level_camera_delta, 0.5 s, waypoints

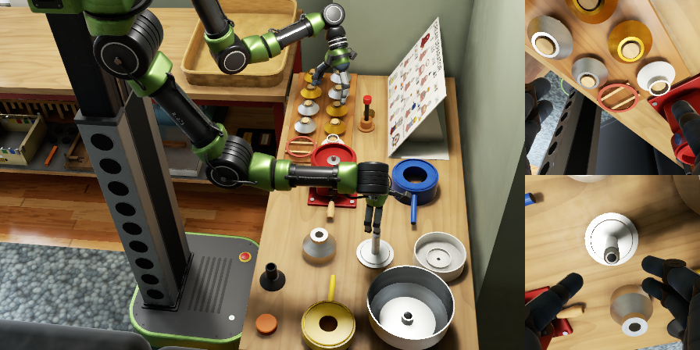R 194 1292 1067, 2 100 -1, -33 -1 -94, 56, tips 0 -37 145, 12 36 147, -12 36 147. L 110 1276 1604, -25 95 -18, 58 0 -81, 115, tips 0 67 145, 12 -66 147, -12 -66 147. Base. Camera 2190, -6 72 70, 100 9 0

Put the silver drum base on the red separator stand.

R504523502500499502478t500512500i500488500m500488500 L500501500500500500501t500500500i500500500m500500500 B500500500
